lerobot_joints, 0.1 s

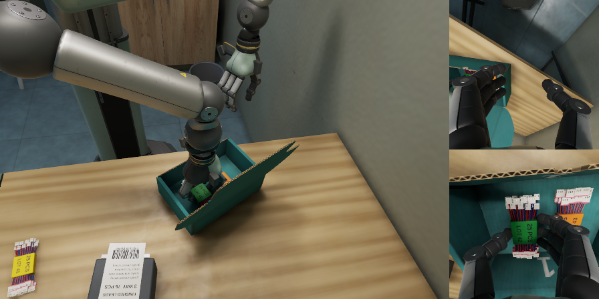R joints 85 6 -116 72 -63 2 69, 550 -24 834, 0 0 -100, 1 100 0, 38, tips 0 -28 145, 23 29 146, 0 28 146, -23 28 146. L joints 85 56 -96 129 -73 -14 71, 426 201 952, 13 -14 -98, 0 99 -14, 60, tips 0 40 145, 23 -38 146, 0 -38 147, -23 -38 146. Torso joints 803. Base. Camera 868 -277 1515, -44 45 -77, 63 77 9
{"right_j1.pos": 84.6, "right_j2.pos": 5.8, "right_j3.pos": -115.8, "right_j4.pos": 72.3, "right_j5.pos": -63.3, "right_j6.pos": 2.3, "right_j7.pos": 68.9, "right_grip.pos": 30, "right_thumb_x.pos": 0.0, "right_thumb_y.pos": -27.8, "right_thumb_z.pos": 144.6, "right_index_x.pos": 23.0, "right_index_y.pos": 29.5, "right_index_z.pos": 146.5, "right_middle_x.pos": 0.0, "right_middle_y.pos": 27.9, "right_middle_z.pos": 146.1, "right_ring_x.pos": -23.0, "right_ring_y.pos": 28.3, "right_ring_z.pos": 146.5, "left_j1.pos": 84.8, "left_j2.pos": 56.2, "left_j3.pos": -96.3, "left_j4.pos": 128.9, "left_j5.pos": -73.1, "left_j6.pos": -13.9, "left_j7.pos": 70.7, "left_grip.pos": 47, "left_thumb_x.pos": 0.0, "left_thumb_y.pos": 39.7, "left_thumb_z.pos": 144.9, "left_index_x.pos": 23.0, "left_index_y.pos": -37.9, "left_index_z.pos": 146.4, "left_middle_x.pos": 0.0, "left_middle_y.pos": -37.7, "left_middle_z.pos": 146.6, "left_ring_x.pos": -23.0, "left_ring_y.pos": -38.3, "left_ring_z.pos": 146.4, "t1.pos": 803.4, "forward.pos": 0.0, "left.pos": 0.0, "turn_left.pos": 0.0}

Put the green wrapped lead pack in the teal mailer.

{"right_j1.pos": 83.5, "right_j2.pos": 5.5, "right_j3.pos": -116.3, "right_j4.pos": 71.1, "right_j5.pos": -62.4, "right_j6.pos": 1.8, "right_j7.pos": 68.3, "right_grip.pos": 19, "right_thumb_x.pos": 0.0, "right_thumb_y.pos": -18.0, "right_thumb_z.pos": 141.6, "right_index_x.pos": 23.0, "right_index_y.pos": 22.9, "right_index_z.pos": 145.4, "right_middle_x.pos": 0.0, "right_middle_y.pos": 23.3, "right_middle_z.pos": 145.1, "right_ring_x.pos": -23.0, "right_ring_y.pos": 23.2, "right_ring_z.pos": 145.6, "left_j1.pos": 84.8, "left_j2.pos": 56.2, "left_j3.pos": -96.3, "left_j4.pos": 128.9, "left_j5.pos": -73.1, "left_j6.pos": -13.9, "left_j7.pos": 70.6, "left_grip.pos": 48, "left_thumb_x.pos": 0.0, "left_thumb_y.pos": 39.4, "left_thumb_z.pos": 145.3, "left_index_x.pos": 23.0, "left_index_y.pos": -37.6, "left_index_z.pos": 146.4, "left_middle_x.pos": 0.0, "left_middle_y.pos": -38.1, "left_middle_z.pos": 146.6, "left_ring_x.pos": -23.0, "left_ring_y.pos": -38.0, "left_ring_z.pos": 146.1, "t1.pos": 803.4, "forward.pos": -0.1, "left.pos": 0.0, "turn_left.pos": 0.0}
